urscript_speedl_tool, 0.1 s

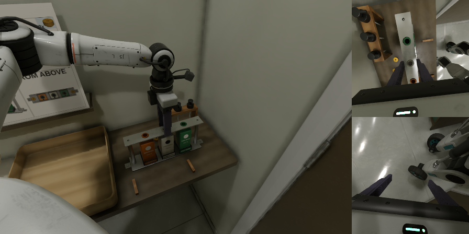R 160 886 -428, -29 94 20, 11 -18 98, 128. L -40 423 442, 0 100 0, 39 0 -92, 43. Base. Head 32 40. Camera 1370, 0 64 77, 100 0 0

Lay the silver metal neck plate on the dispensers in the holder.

speedl(in_tool([0.000, 0.000, 0.000, 0.00, 0.00, 0.00]), a=5) # right
rq_move(0) # right
speedl(in_tool([-0.001, 0.001, 0.010, 0.00, 0.00, 0.00]), a=5) # left
rq_move(188) # left
set_base([0.000, 0.000, 0.00])
set_head([0.00, 0.00])
